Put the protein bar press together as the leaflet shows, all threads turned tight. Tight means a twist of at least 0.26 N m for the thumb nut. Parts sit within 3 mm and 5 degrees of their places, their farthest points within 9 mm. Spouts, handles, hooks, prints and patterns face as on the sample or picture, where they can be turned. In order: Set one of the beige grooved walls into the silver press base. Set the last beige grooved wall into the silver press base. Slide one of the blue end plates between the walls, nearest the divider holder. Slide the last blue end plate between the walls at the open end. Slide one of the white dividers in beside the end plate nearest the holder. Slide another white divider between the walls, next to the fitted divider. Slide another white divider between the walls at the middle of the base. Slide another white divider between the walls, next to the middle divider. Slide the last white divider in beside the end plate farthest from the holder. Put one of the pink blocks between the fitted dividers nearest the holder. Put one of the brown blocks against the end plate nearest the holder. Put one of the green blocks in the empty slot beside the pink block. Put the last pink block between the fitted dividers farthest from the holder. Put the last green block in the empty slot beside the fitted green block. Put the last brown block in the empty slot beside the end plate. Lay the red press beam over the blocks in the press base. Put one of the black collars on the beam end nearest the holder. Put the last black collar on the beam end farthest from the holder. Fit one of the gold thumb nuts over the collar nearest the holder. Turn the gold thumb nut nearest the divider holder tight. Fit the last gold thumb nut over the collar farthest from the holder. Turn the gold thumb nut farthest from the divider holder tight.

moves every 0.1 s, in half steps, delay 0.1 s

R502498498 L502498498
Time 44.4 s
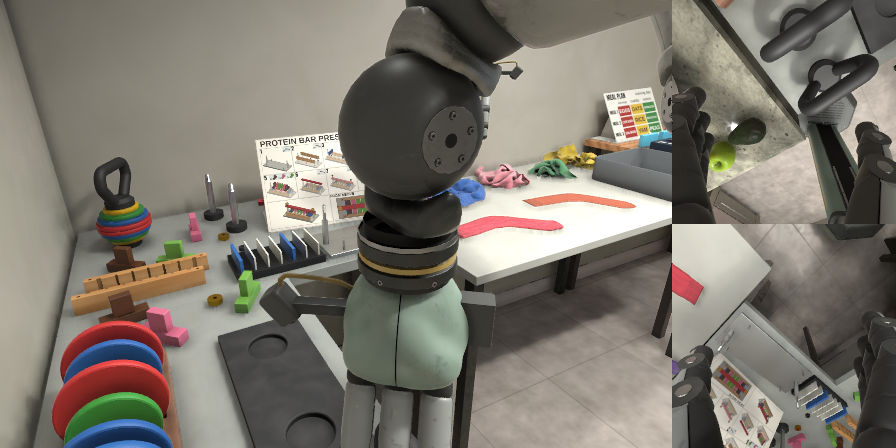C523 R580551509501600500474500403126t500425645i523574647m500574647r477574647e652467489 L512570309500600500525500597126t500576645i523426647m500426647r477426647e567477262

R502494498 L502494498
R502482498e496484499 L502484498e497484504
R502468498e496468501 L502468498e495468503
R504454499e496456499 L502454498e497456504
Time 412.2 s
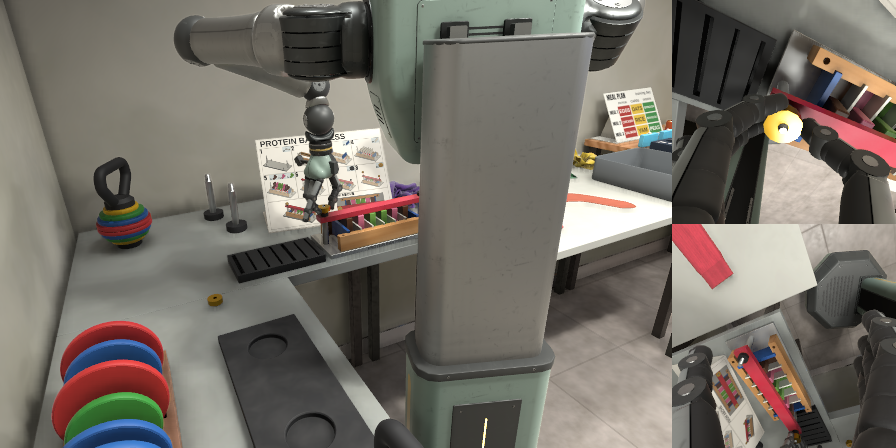C523 R592571539500600500510500400126t500424645i523574647m500574647r477574647e656467520 L490605528500600500572500569025t500522644i523494645m500479646r477413641e430498502

L501498492502532500500
L501498496500514500500
L501498496i500519490r500501500
hold
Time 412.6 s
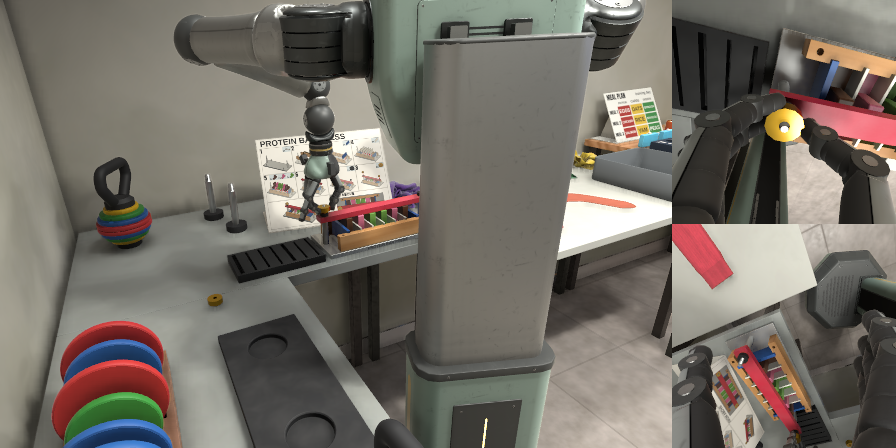C523 R592571538500600500510500400126t500424645i523574647m500574647r477574647e656467520 L490605527500600500584500554024t500522644i523492645m500480646r477418644e430498502

L501498496500506500500
L499498496500524500500r500502501
L499498496502542500500
L499498496502532500500
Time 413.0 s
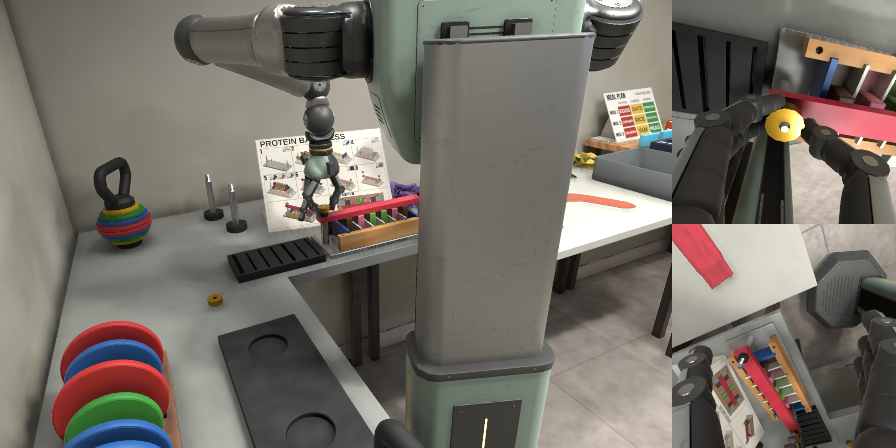C523 R592571539500600500510500400126t500424645i523574647m500574647r477574647e656467520 L490605527500600500588500548024t500522644i523491646m500480646r477419644e430498502

L500498498500514498500
hold
L500498498500504500500
hold
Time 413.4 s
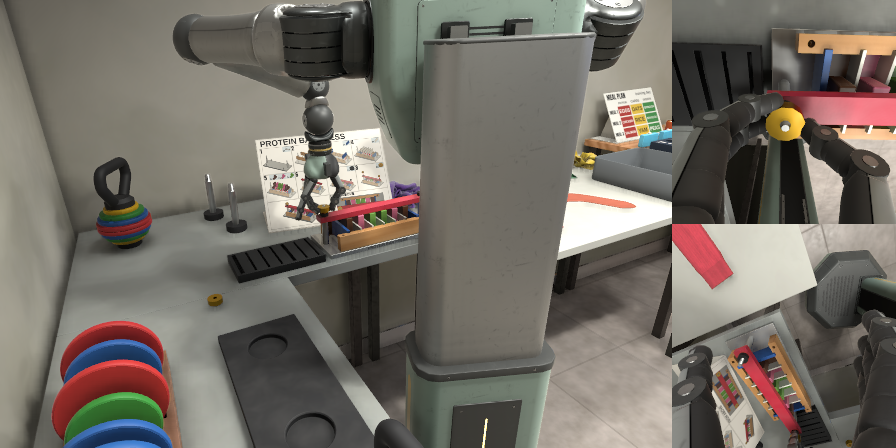C523 R592571539500600500510500400126t500424645i523574647m500574647r477574647e656467520 L490605527500600500593500537024t500522644i523490646m500480646r477420645e430498501

hold
L500498498500498500500
L500498498500496500500t500477490i500517493m500520493r500501500
L500498498500498498500t500492497i500506498m500507498
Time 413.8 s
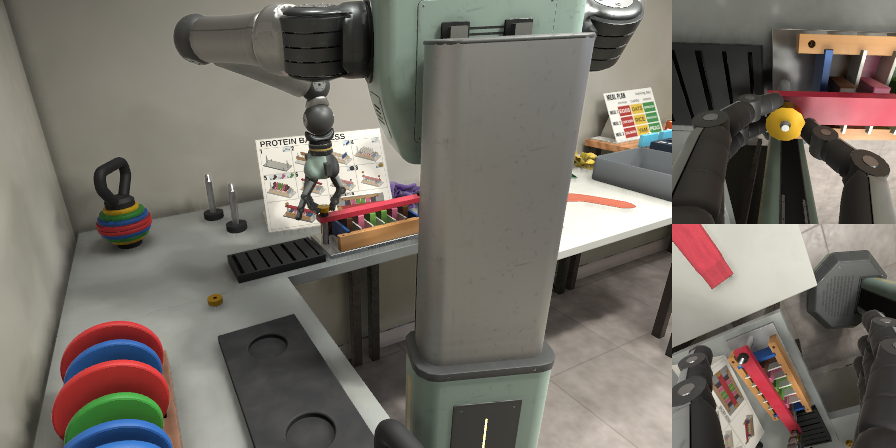C523 R592571539500600500510500400126t500424645i523574647m500574647r477574647e656467520 L490605527500600500593500538024t500522644i523490646m500480646r477421645e430498501

Lt500501500i500499500m500499500r500499500
Lr500499500
Li500499500
L502498498500500500500t500500499i500499500m500500499
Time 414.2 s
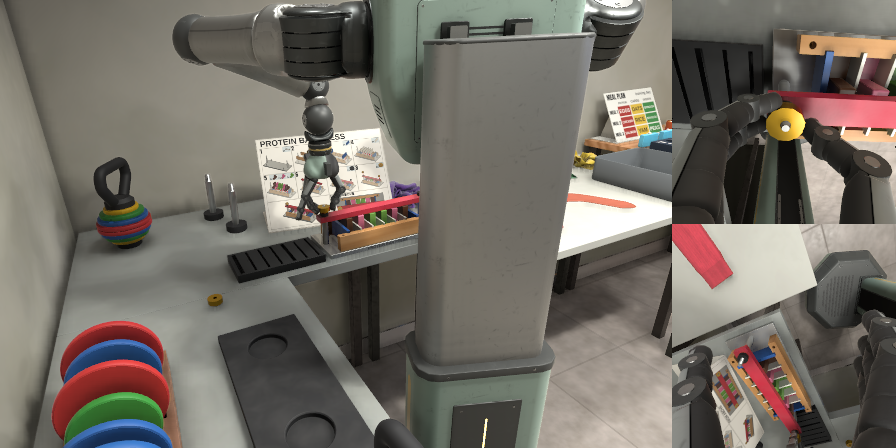C523 R592571538500600500510500400126t500424645i523574647m500574647r477574647e656467520 L490605527500600500592500539029t500524644i523489646m500478647r477420645e430498501

Lt500502500i500497500m500498500
Lt500507500i500490500m500493500r500493496
L501500496t500511501i500481500m500489500r500487493
Lt500511501i500479500r500483489
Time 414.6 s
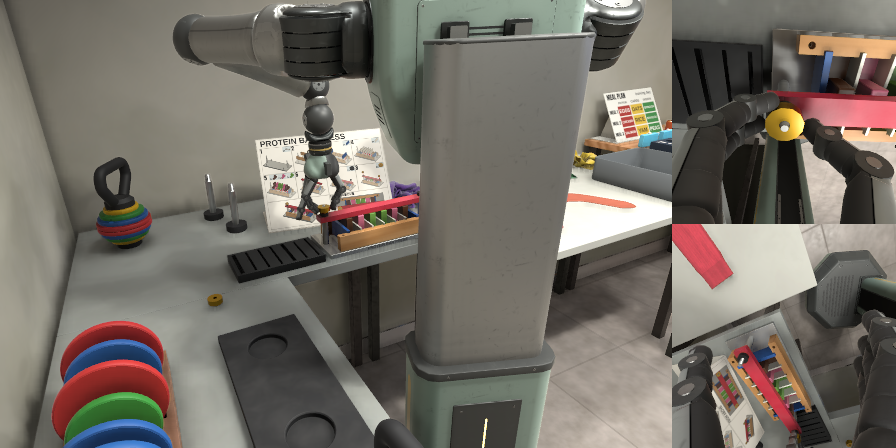C523 R592571539500600500510500400126t500424645i523574647m500574647r477574647e656467520 L490605527500600500592500539033t500526644i523485646m500475646r477419644e430498501

Lt500506500i500487500m500496500r500485489
Lt500502500i500495500r500491493
Lt500502501i500496501m500499501
Lt500512504i500483502m500489503r500498498
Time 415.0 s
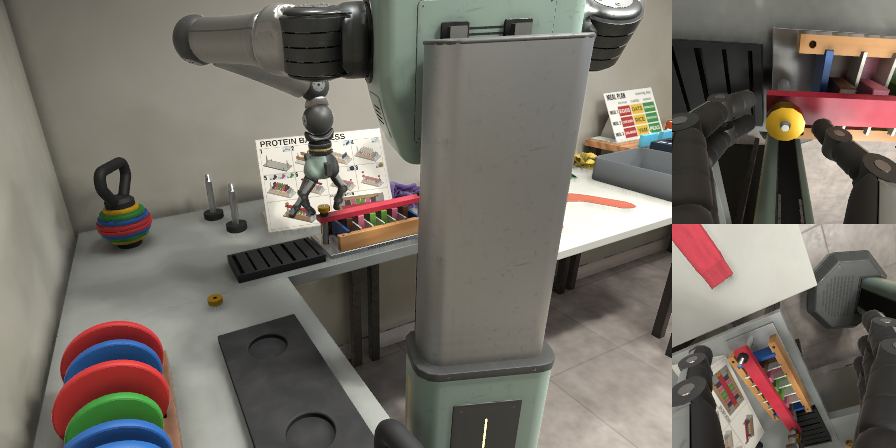C523 R592571538500600500510500400126t500424645i523574647m500574647r477574647e656467520 L490605527500600500592500539050t500535645i523467646m500467646r477401633e430498501

Lt500523504i500461500m500474503r500498498
L500498498t500532501i500447490m500465500
Lt500529498i500451483m500470497r500498498
Li500475488
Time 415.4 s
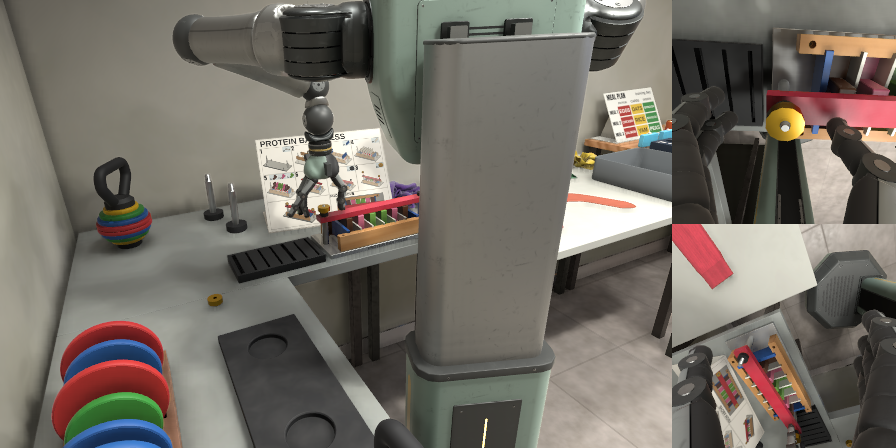C523 R592571539500600500510500400126t500424645i523574647m500574647r477574647e656467520 L490605527500600500592500539093t500554649i523431647m500443650r477399630e430498501

Lt500512497i500487491m500493498
Lt500506498i500495496
hold
R504498499500502500500 L500490498t500501499
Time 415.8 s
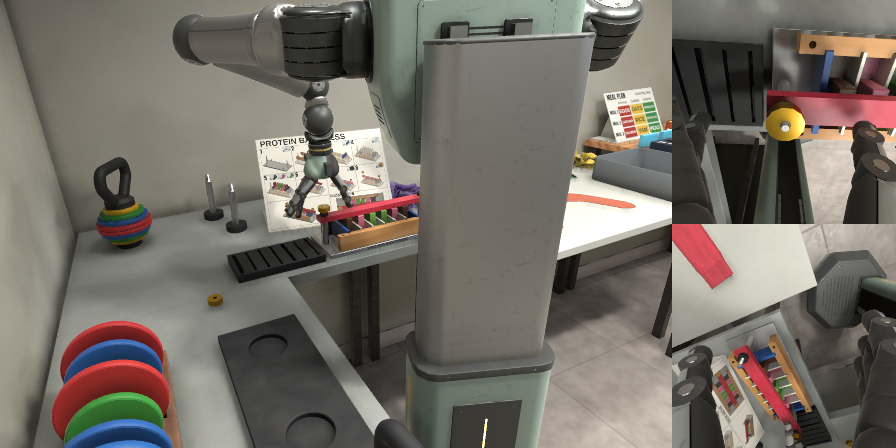C523 R592571539500600500510500400126t500424645i523574647m500574647r477574647e656467520 L490605527500600500592500539126t500575646i523405635m500426647r477398629e430498501

R510498497500506500500 L500478498i500496496e502482500
R522498499500512500500 L484466500t500497500i500497497m500503500
R536498499500518500500 L456456500500496500500t500494500m500507500
R546498501500526500500 L431460500500490500500t500491500m500510500
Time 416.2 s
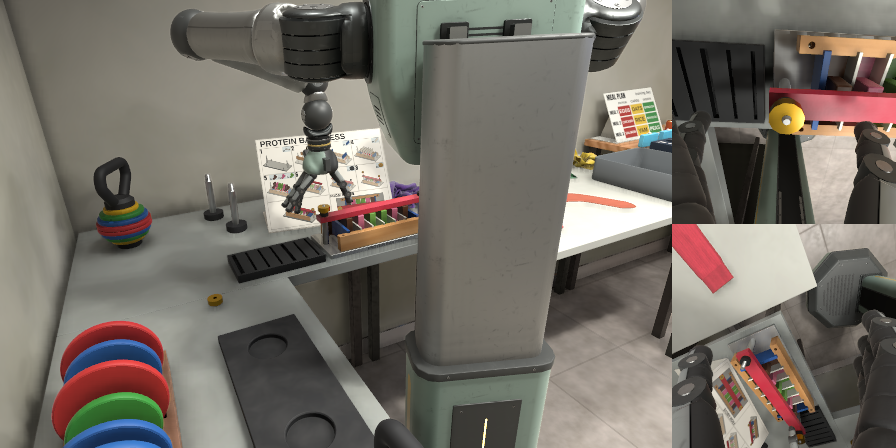C523 R594571539500600500505500400126t500424645i523574647m500574647r477574647e658468519 L488601527500600500592500539126t500574645i523401632m500427647r477398629e429495499

R548498501502532500500 L419474502500486500500t500490499m500510499
R546498501502534500500 L429488502500486500500t500491499m500510499
R546500501500534500500 L451496501500490500500t500492499m500510499
R546500501500534500500 L473498502500494502500t500494500m500510500
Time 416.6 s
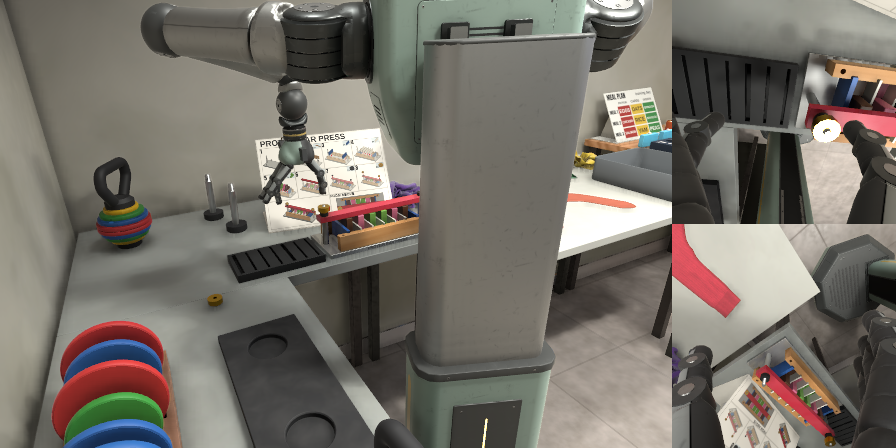C523 R604571539500600500483500401126t500424645i523574647m500574647r477574647e667471513 L473595527501600500588499547105t500563645i523401632m500440647r477398629e420493486

R540500500500530500500 Lt500494500m500511500
R533500499500524500500 Lt500493500m500511500
R522498499500516500500 Lt500492500m500512500
R510498497500508500500 Lt500491500m500512500
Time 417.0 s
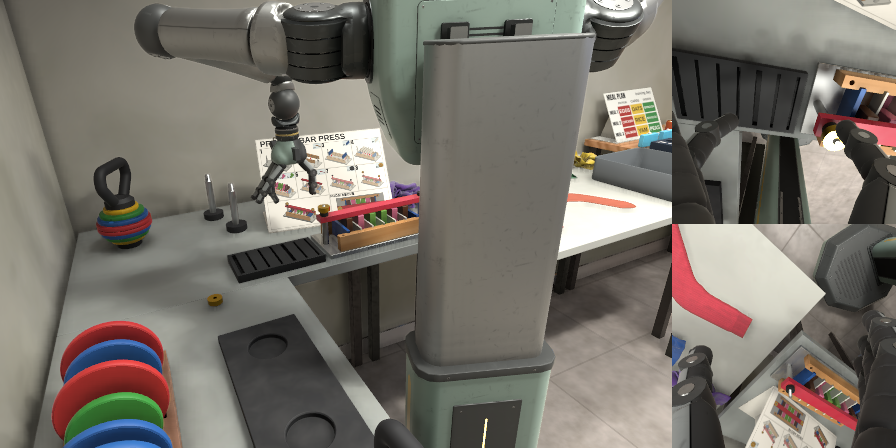C523 R612571540500600500462500408126t500424645i523574647m500574647r477574647e674474508 L470595528500600500587500550086t500556645i523401632m500453646r477398629e418494484

R503498496 L499500496t500491500m500512500
Lt500491500m500505500
Lt500491499m500505500
Lt500491499
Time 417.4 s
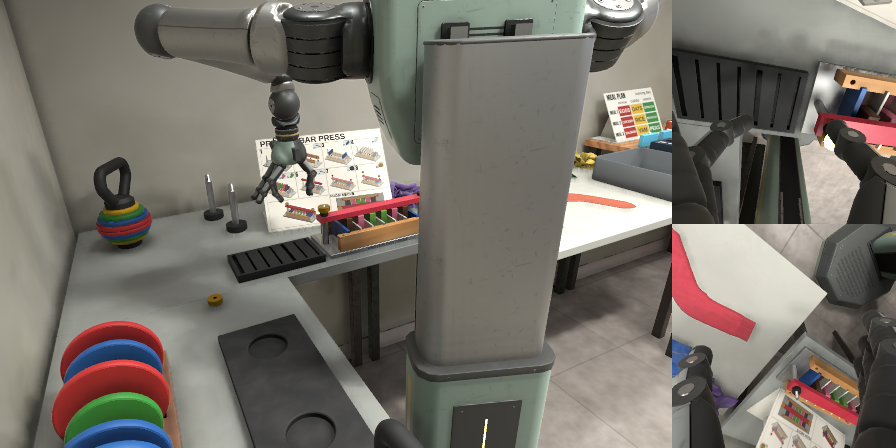C523 R614571540500600500458500409126t500424645i523574647m500574647r477574647e675474507 L469595528500600500587500550064t500547645i523401632m500465647r477398629e418494484

Lt500491500
Lt500495500
R500498498 Lt500495500 B500499501
L500498498t500499500 B498493507
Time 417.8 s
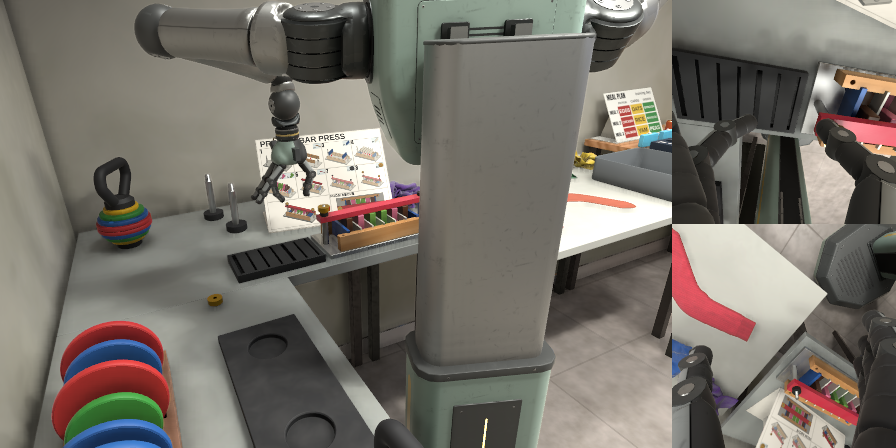C523 R614571540500600500458500409126t500424645i523574647m500574647r477574647e675474507 L470595528500600500587500550052t500538645i523401632m500468647r477398629e418494484

Lt500495499i500497497m500509498r500501501 B496480520
Lt500499500i500496497m500501500r500499500 B494466534
Lt500498500m500502500 B492454546
Lt500498500m500496501 B490445553
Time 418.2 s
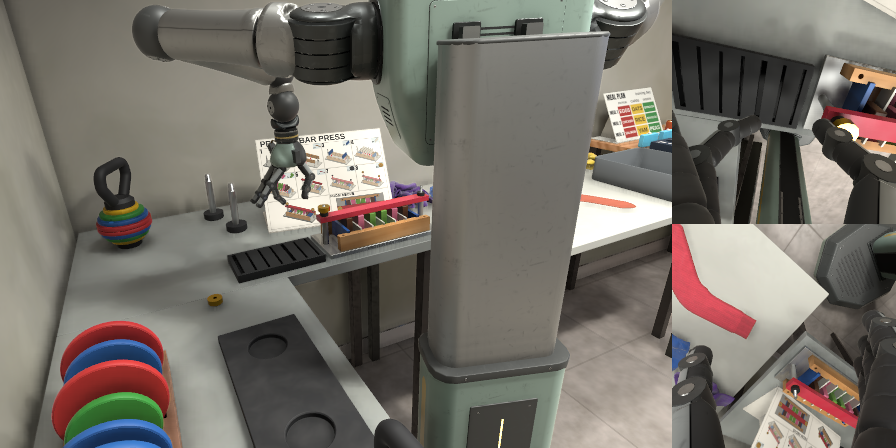C523 R613571543501600500464500407126t500424645i523574647m500574647r477574647e678474513 L470595522501600500584500555045t500535644i523401632m500472646r477398629e423494476

B489440558
B490441559
B491444557
B492451550
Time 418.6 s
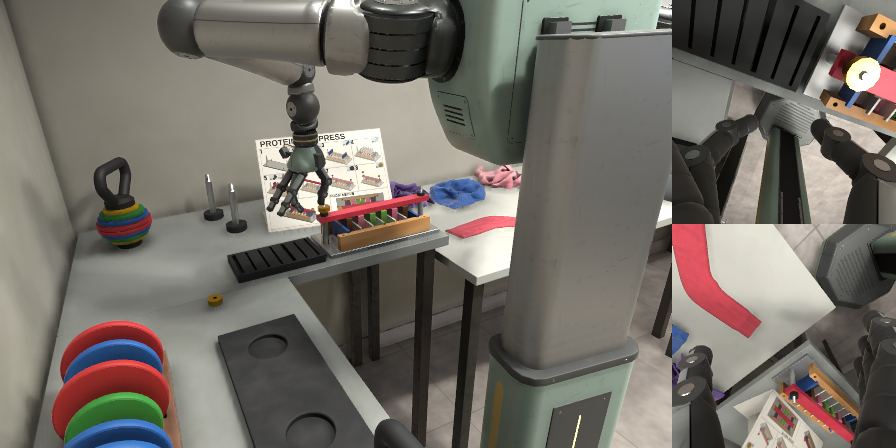C523 R622571549500600500480500402126t500424645i523574647m500574647r477574647e688474531 L484594505500600500574500568047t500533645i523398629m500469647r477397629e443494451

B493462539
B495475526
B498488512
hold
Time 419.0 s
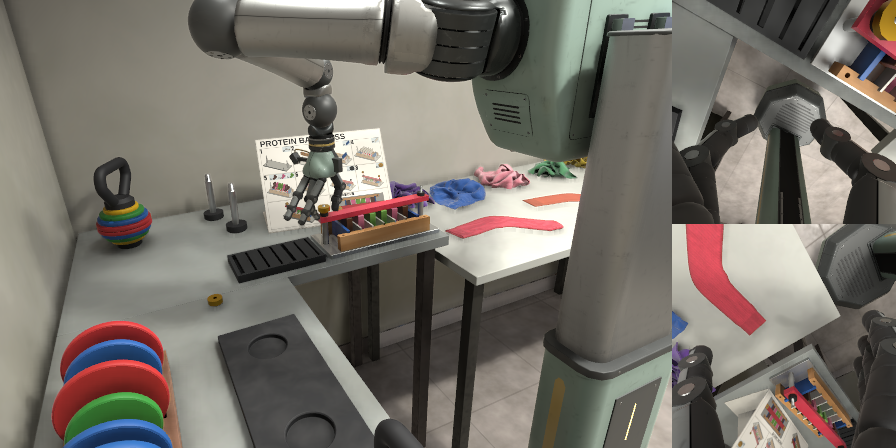C523 R624571556500600500492500400126t500424645i523574647m500574647r477574647e692474545 L493595495500600500565500576047t500533645i523397629m500469647r477397629e459494436

hold
hold
hold
hold
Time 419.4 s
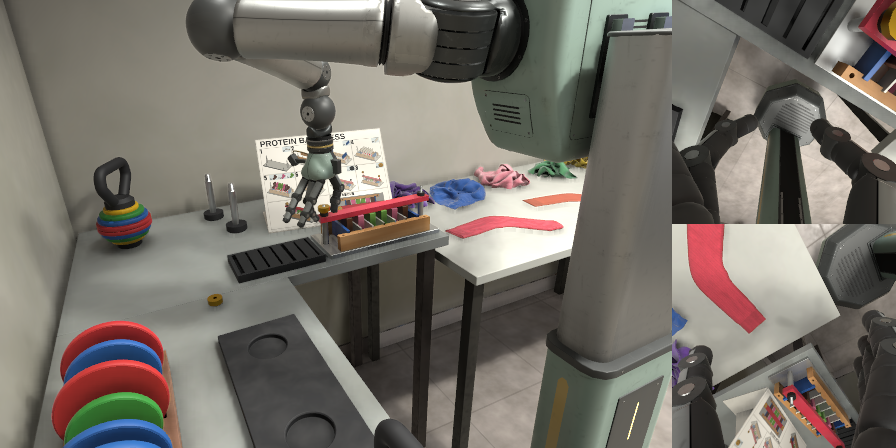C523 R622571556500600500492500400126t500424645i523574647m500574647r477574647e692474546 L491595494500600500564500577047t500533645i523397629m500469647r477397629e459494436

hold
hold
hold
hold
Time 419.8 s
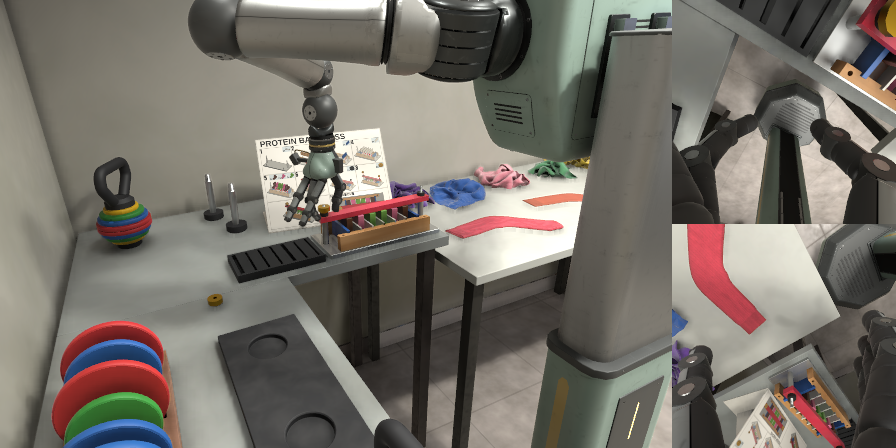C523 R624571556500600500492500400126t500424645i523574647m500574647r477574647e692474546 L493595495500600500564500576047t500533645i523397629m500469647r477397629e459494436

L491502493500498500500
L480504487500494500500
L461508476500490500500
L442512467500486500500
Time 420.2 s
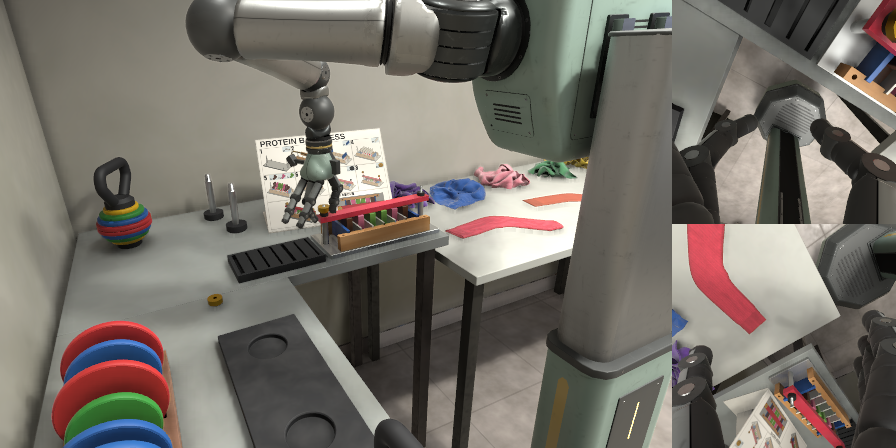C523 R623571556500600500492500400126t500424645i523574647m500574647r477574647e692474546 L490595493500600500563500578047t500533645i523397629m500469647r477397629e459494434

L423516459500482500500
L412518455502480500500
L408520452502478500500
L406522450500476500500
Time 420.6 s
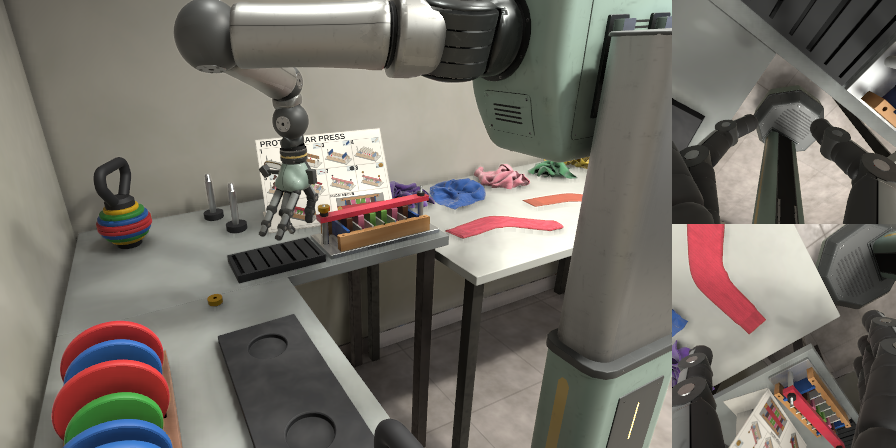C523 R623571556500600500492500400126t500424645i523574647m500574647r477574647e692474546 L475599485500600500553500585047t500533645i523397629m500469647r477397629e458498420

L408522452500478502500
L412520455500478502500
L412522455500478500500
L412524453500478500500
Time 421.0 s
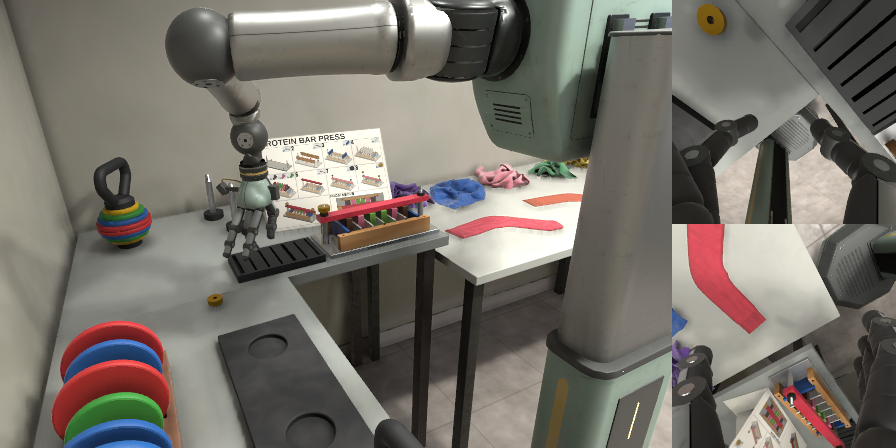C523 R623571556500600500492500400126t500424645i523574647m500574647r477574647e692474546 L454604475500600500537500593047t500533645i523397629m500469647r477397629e460501408

L412528453500476502500
L417534458500476502500
L430542464500480502500
L449544474500484502500
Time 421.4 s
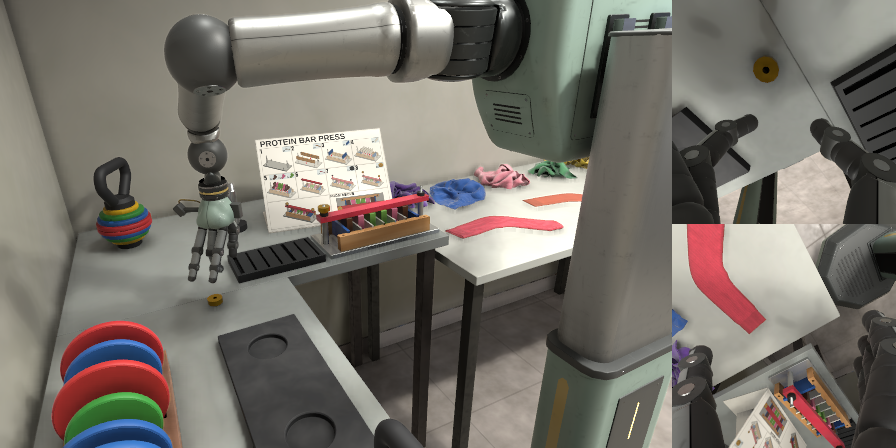C523 R623571556500600500492500400126t500424645i523574647m500574647r477574647e692474546 L435611465501600500520500598047t500533645i523397629m500469647r477397629e460503405

L476536486
L495526495
L502514498
hold
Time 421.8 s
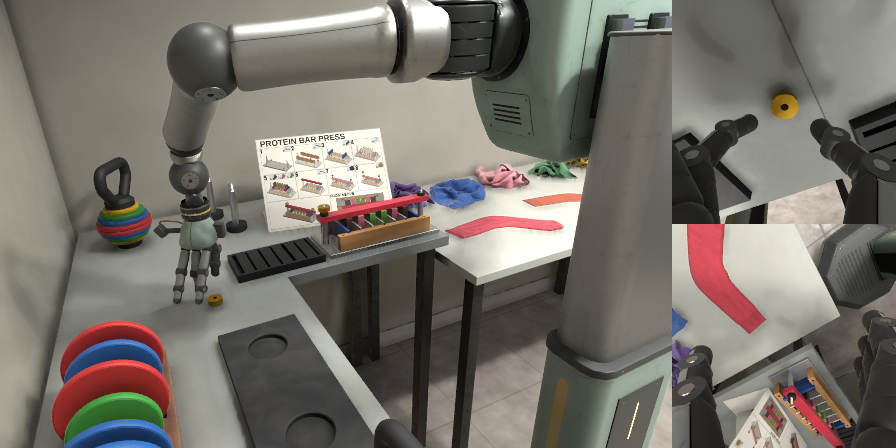C523 R623571556500600500492500400126t500424645i523574647m500574647r477574647e692474546 L428619461501600500513500599047t500533645i523397629m500469647r477397629e460505408

hold
L504506499
L506516499
L508526499500498500500
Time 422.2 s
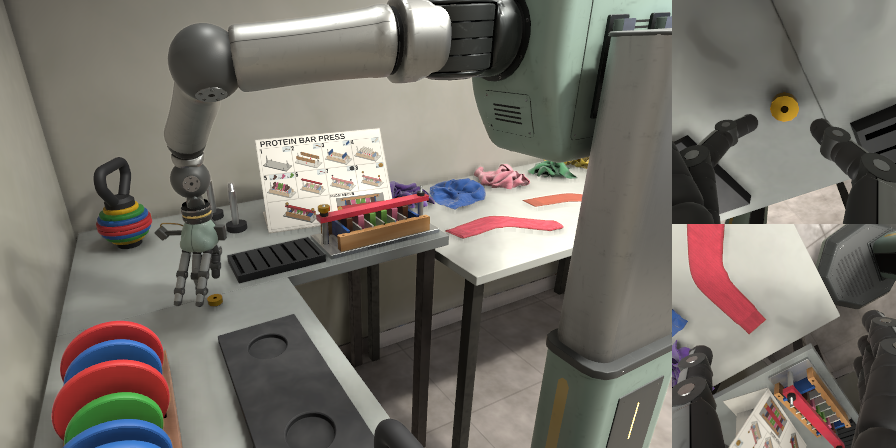C523 R623571556500600500492500400126t500424645i523574647m500574647r477574647e692474546 L428621461500600500513500599047t500533645i523397629m500469647r477397629e460506409

L508532499
L507532497
L504528499502500502500
L502522498
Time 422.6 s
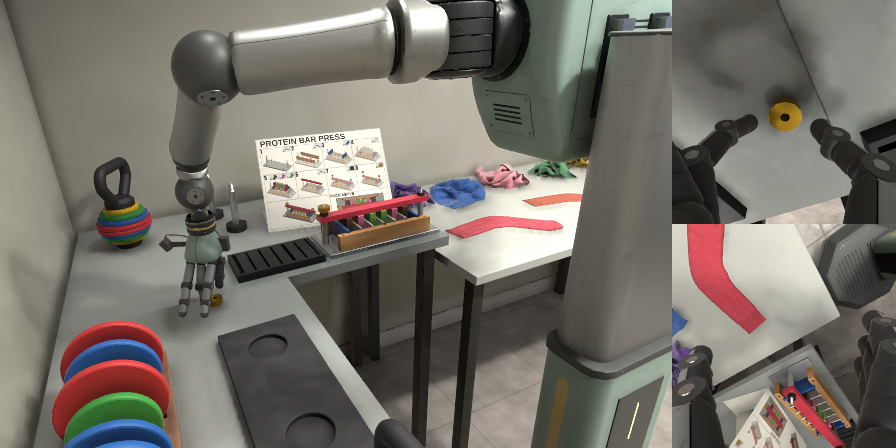C523 R623571556500600500492500400126t500424645i523574647m500574647r477574647e692474546 L429628461500600500513500599047t500533645i523397629m500469647r477397629e459508412

L502516498
L502508500
hold
hold
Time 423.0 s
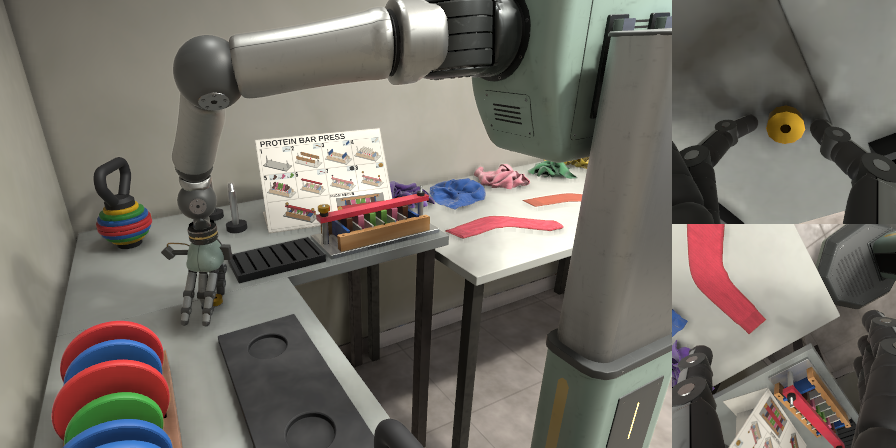C523 R623571556500600500492500400126t500424645i523574647m500574647r477574647e692474546 L429632461500600500513500599047t500533645i523397629m500469647r477397629e459509413

L502498498t500499500m500502500
Lt500496500m500505500
hold
Lt500496500m500505500
Lt500496500m500505500
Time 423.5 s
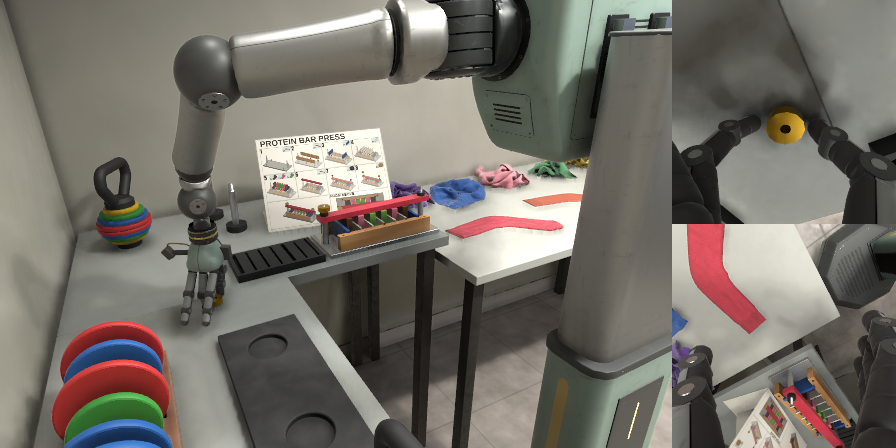C523 R623571556500600500492500400126t500424645i523574647m500574647r477574647e692474546 L429632461500600500513500599040t500530645i523397629m500472647r477397629e459509413

Lt500496500m500505500
Lt500496500m500505500
Lt500496500m500505500
Lt500499500m500501500
Lt500497499i500501501m500506498r500502501
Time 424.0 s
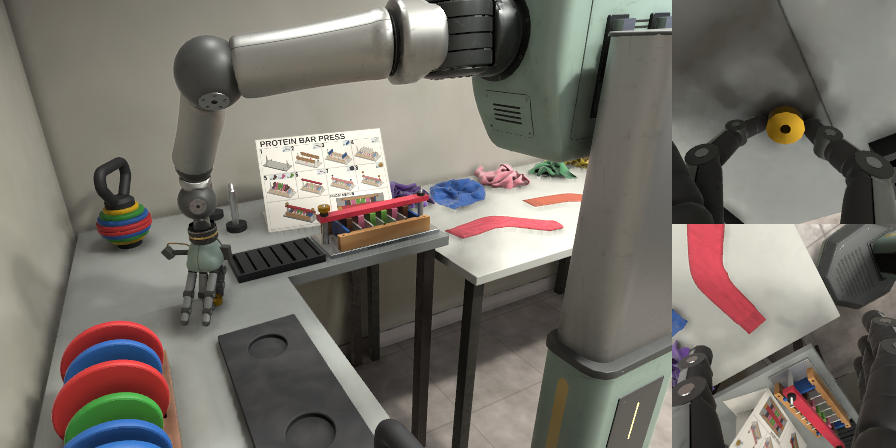C523 R623571556500600500492500400126t500424645i523574647m500574647r477574647e692474546 L429632461500600500513500599031t500526645i523397629m500477647r477397629e459509413

Lt500493498i500505504m500512496r500505504
Lt500490497i500506505m500516494r500506505
Lt500492498i500506505m500513496r500506505
Lt500494499i500506505m500508498r500506505
Lt500496499i500506505m500506499r500506505
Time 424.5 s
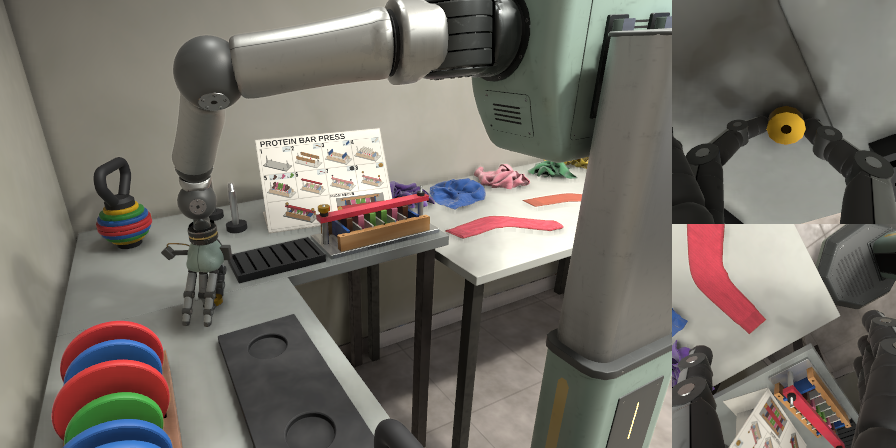C523 R623571556500600500492500400126t500424645i523574647m500574647r477574647e692474546 L429632461500600500513500599029t500526644i523403634m500479646r477404634e459509413

Li500507505r500507504
Li500503502r500506504
L502496498m500507498
L504484501i500501500r500505503
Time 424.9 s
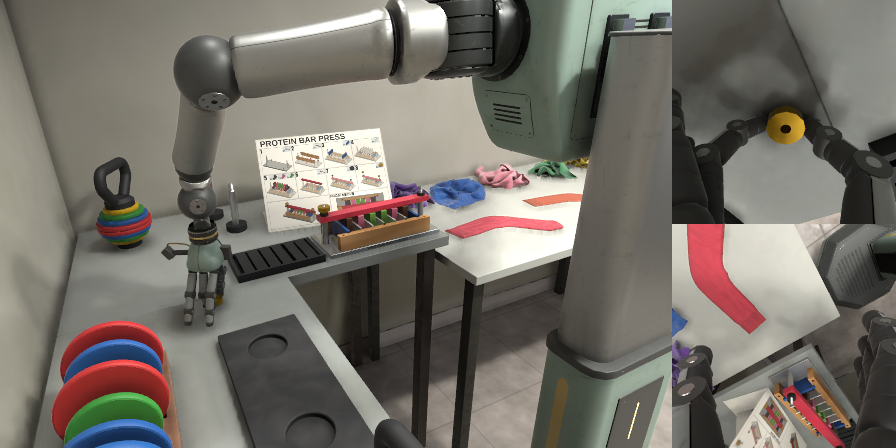C523 R623571556500600500492500400126t500424645i523574647m500574647r477574647e692474546 L429632461500600500513500599029t500526645i523410639m500478647r477411639e459509413

L510472503
L533464521i500503501r500503501
L561462539t500495499i500504502m500508498r500502501
L581464552t500494499i500506503m500510497r500503501
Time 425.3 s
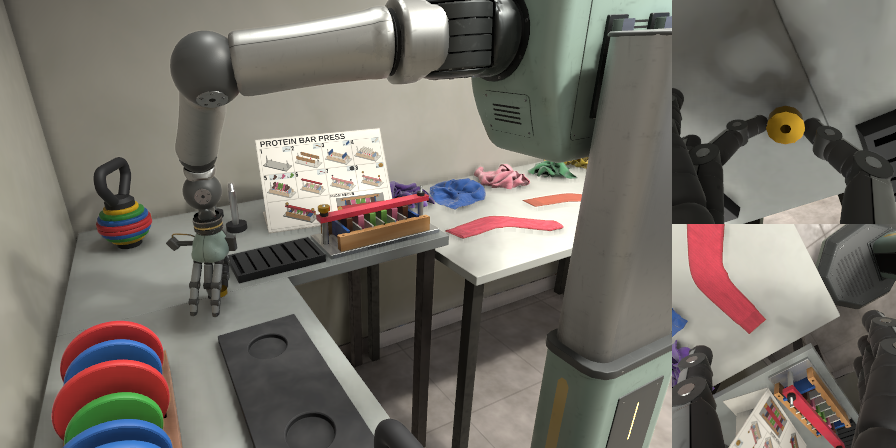C523 R623571556500600500492500400126t500424645i523574647m500574647r477574647e692474546 L434626465499600500513500599029t500526645i523412640m500478647r477416642e459508411

L589466557t500493498i500506503m500511496r500504502
L592466562t500492498i500506503m500513496r500504502
L592468562t500491497i500505503m500514495r500504502
L592470562500500498500t500489497m500515495
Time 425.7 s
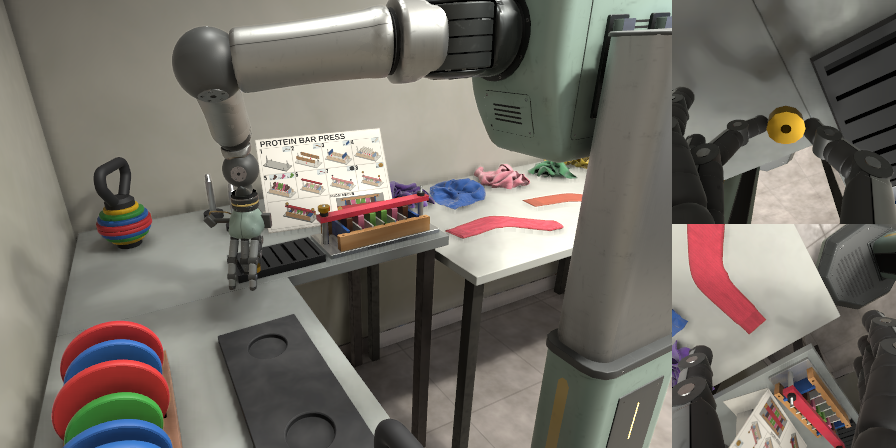C523 R623571556500600500492500400126t500424645i523574647m500574647r477574647e692474546 L452619478499600501513500599029t500526645i523419643m500479646r477419644e459506414

L591470558e498492558
L593468558t500490497i500502501e500490571
L592470560
L592470560
